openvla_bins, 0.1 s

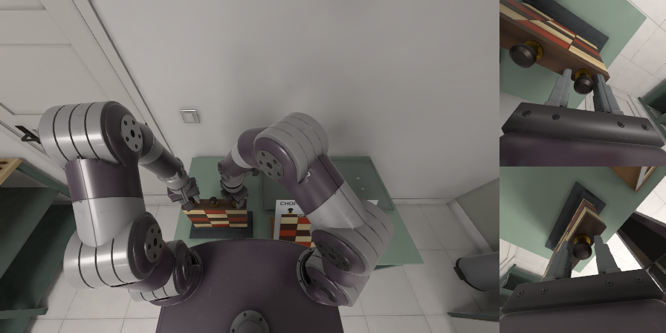R -55 133 702, -1 59 80, 69 59 -43, 39. L -228 134 703, 1 57 82, -94 27 -18, 39. Base. Head 0 54. Camera 945, 0 -58 -81

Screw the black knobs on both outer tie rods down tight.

128 128 128 129 126 127 104 128 128 128 128 127 127 104 128 128 128 128 128
